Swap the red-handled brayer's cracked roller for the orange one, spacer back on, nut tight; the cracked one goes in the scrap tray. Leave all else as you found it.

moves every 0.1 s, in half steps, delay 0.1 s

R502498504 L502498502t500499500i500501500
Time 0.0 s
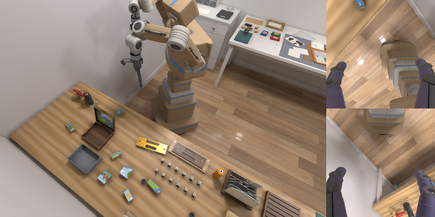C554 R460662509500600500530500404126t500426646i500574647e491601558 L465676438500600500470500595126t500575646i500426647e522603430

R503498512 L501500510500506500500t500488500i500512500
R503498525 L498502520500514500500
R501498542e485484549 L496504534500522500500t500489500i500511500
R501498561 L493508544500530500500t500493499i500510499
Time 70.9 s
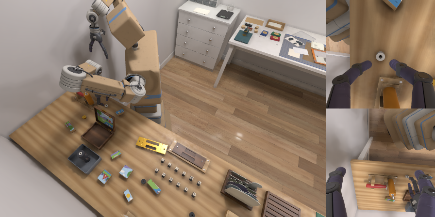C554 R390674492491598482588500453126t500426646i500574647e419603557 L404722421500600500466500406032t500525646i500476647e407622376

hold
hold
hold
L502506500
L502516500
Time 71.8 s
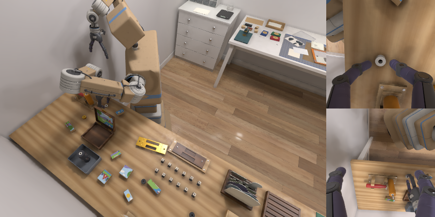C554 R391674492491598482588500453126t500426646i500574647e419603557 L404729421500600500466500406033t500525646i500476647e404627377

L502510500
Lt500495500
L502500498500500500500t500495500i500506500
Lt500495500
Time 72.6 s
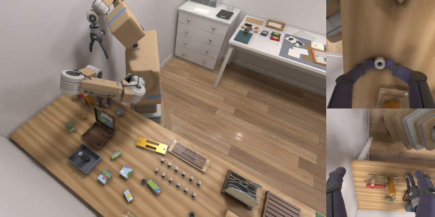C554 R391674492491598482588500453126t500426646i500574647e419603557 L404731422500600500466500406018t500517646i500482647e403629378

L502498498
L502488498500498500500t500490496
L502472498500492500500
L500446500500486500500e523462490
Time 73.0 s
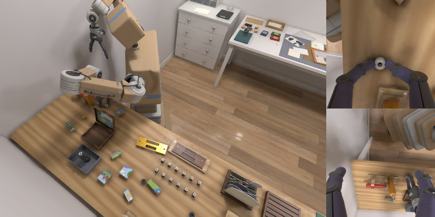C554 R390674492491598482588500453126t500426646i500574647e419603557 L404728421500600500468500405016t500515645i500483646e404628377

L496426502500480500500e534450488
L486412502500474500500e540448486
L472406503500470500500
L455410505500468500500
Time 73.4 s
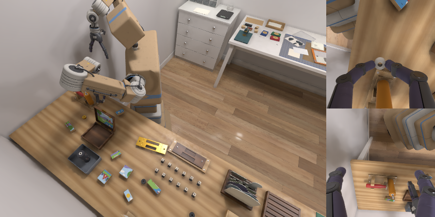C554 R391674492491598482588500453126t500426646i500574647e419603557 L401713422500600500483500401016t500515645i500483646e410619374

L443416508500468500500
L437420509500470500500
L437424509498472500500
L437424509498472500500
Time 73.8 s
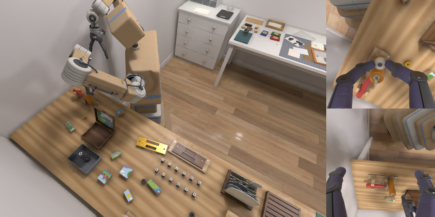C554 R390674492491598483588500453126t500426646i500574647e419603557 L388695423500600501507501400016t500515645i500483646e415612376

L441434508500472500500
L451458507500472502500
L466492502500474502500
L482512500500482502500e491508513
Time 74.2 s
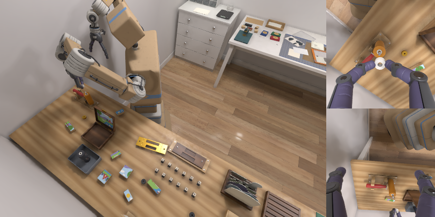C554 R391674492491598482588500453126t500426646i500574647e419603557 L376684425501600500527500404016t500515645i500483646e417608386

L496520500500490502500
L504514500500496502500
hold
hold
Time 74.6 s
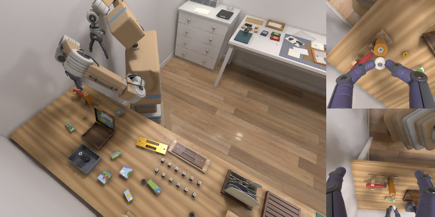C554 R391674492491598482588500453126t500426646i500574647e419603557 L375688425500600500534500406016t500515645i500483646e415610387

L502498498
hold
hold
L502500498
L502500496
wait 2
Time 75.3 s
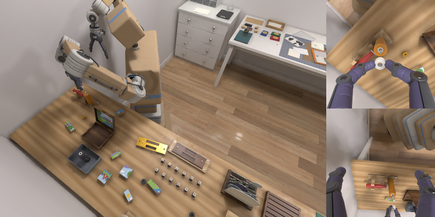C554 R391674492491598482588500453126t500426646i500574647e419603557 L374688425500600500534500406016t500515645i500483646e415610386

hold
L506508501
L512522503
L512532501
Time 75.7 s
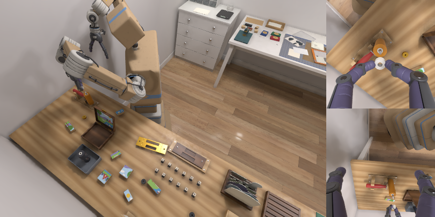C554 R391674492491598482588500453126t500426646i500574647e419603557 L375690425500600500534500406016t500515645i500483646e415610386

L508536501
L504532500
L502526498
L504520498
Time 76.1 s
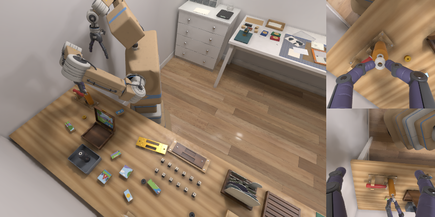C554 R390674492491598482588500453126t500426646i500574647e419603557 L376697425500600500534500406016t500515645i500483646e411614384

L504520500
L502516500
L502512498t500493498i500512496
L502506498t500498499i500504499
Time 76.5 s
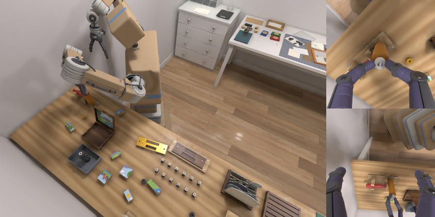C554 R391674492491598482588500453126t500426646i500574647e419603557 L376702425500600500534500406016t500516645i500483646e410617383

L502502498t500501500i500499500
Lt500503500i500497500
Lt500505500i500495500
L502498500t500507500i500493500
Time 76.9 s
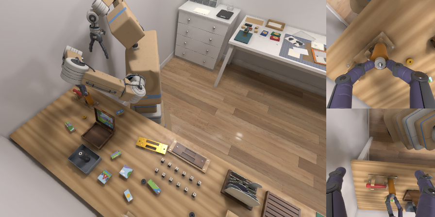C554 R391674492491598482588500453126t500426646i500574647e419603557 L376702425500600500534500406020t500518645i500481646e409617383

hold
hold
Li500499500
L502492498500498500500t500503500i500498500
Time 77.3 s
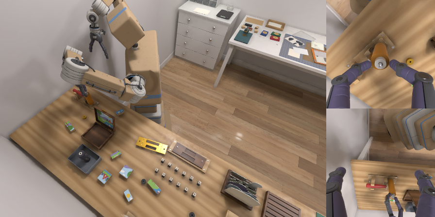C554 R391674492491598482588500453126t500426646i500574647e419603557 L376702425500600500534500406033t500524646i500475646e409617383

L502480498500494500500
L503460492500488500500
L500440478500480500500
L497450453500474500500e526474481
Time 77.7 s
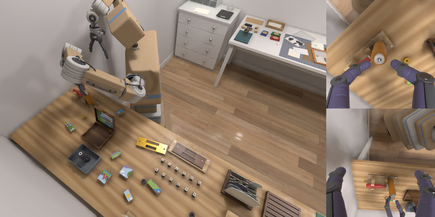C554 R391674492491598482588500453126t500426646i500574647e419603557 L376697424500600500540500408037t500527646i500473646e411615383

L492480423500472500500e526482463
L489512402498472500500e516500447
L487532400500472500500e505518440
L491552415500472500500e490538441
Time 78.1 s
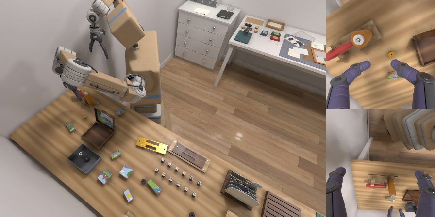C554 R391674492491598482588500453126t500426646i500574647e419603557 L374695407500600500558500419037t500527646i500473646e416612374

L495574437500472500500
L496586461498474500500
L500586486498478502500
L502572498500482502500
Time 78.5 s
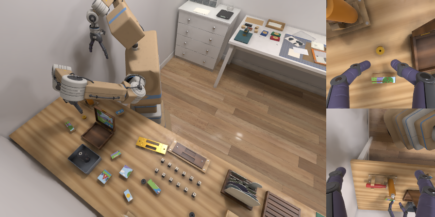C554 R391674492491598482588500453126t500426646i500574647e419603557 L372711395501600500573500432037t500527646i500473646e413622363

L504546500500488502500
L502524502
L502508502500498500500
hold
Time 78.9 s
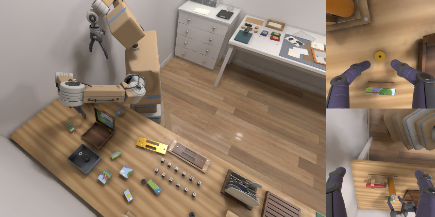C554 R391674492491598483588500453126t500426646i500574647e419603557 L372721395500600500578500438037t500527646i500473646e409629361

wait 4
L502496502
hold
hold
hold
L502506500
L502516500
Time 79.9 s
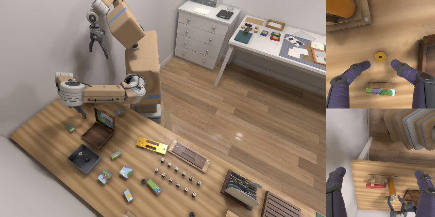C554 R391674492491598483588500453126t500426646i500574647e419603557 L372721396500600500578500438037t500527646i500473646e409629362

L502532500
L502540502
L502534502
L502520500t500495500i500504500
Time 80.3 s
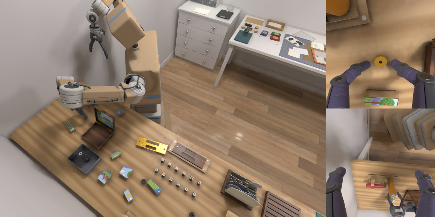C554 R390674492491598483588500453126t500426646i500574647e419603557 L372729396501600500578500438037t500527646i500473646e406634362

L502508500t500491500
L504502500t500496500i500504500
Lt500496500i500504500
L502498500t500498500i500504500
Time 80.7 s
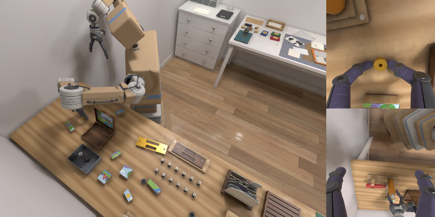C554 R391674492491598483588500453126t500426646i500574647e419603557 L372731396500600500578500438027t500521646i500477646e406635362

Li500504500e499494506
Lt500500501i500501500
Lt500493498i500511497
Lt500484493i500524490
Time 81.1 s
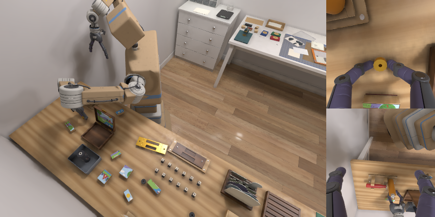C554 R391674492491598482588500453126t500426646i500574647e419603557 L372731396500600500578500438023t500520646i500480646e406634362

Lt500478490i500531485
L502496500t500482492i500526488
L502486500500498500500t500484493i500524489
L502472502500494500500t500485494i500522490
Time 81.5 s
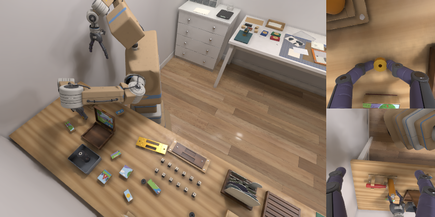C554 R391674492491598483588500453126t500426646i500574647e419603557 L372731396500600500578500438018t500517645i500482646e406634362

L503450506500488502500t500486495i500521491
L504430515500482500500t500487495i500520492
L507418527500478500500i500519492
L508414541500478500500t500488496i500518493
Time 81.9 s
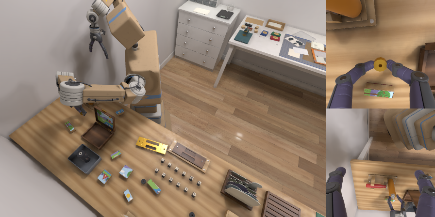C554 R391674492491598483588500453126t500426646i500574647e419603557 L372717399500600500586500448018t500517645i500482646e409627363

L510414551498476500500i500517494
L510418555498476498500t500489496e510454551
L510418557500476500500i500515494e520444557
L512418558500476500500t500491497i500514495e520450559
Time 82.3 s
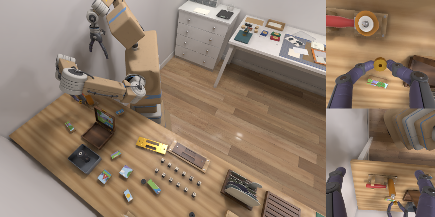C554 R391674492491598483588500453126t500426646i500574647e419603557 L374701409500600500593500462018t500517646i500482646e411619370

L512422556500476500500t500492497i500513495e522456559
L510430553502476500500i500512496e523460561
L509458543500476500500t500493497i500511496
L507488531500478500500
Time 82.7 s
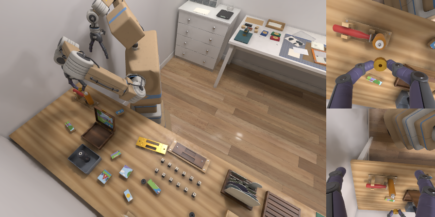C554 R391674492491598483588500453126t500426646i500574647e419603557 L376685421500600500598500480019t500518646i500482646e417609382

L504510517502484500500
L502518504502492500500t500492497
L502512498t500491497i500513495
hold
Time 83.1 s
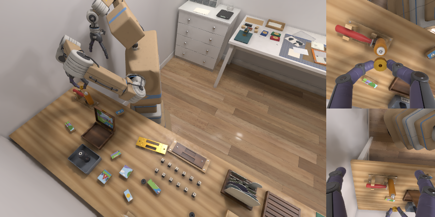C554 R390674492491598482588500453126t500426646i500574647e419603557 L376688424500600500600500490019t500518646i500482646e415610385

L504498498500500500500i500514495
hold
Li500513495
L502498500
L502502502
L503512506
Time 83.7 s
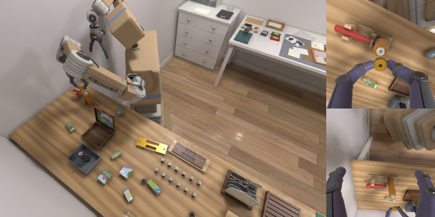C554 R391674492491598482588500453126t500426646i500574647e419603557 L376688424500600500600500490019t500518646i500482646e415610385

L505524507
L503534506
L504534504
L504526500
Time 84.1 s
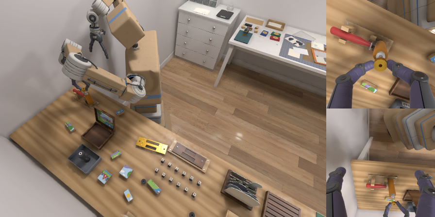C554 R391674492491598482588500453126t500426646i500574647e419603557 L376694426500600500600500490019t500518646i500482646e413613385

L502518498
L502514498
L502510500
hold
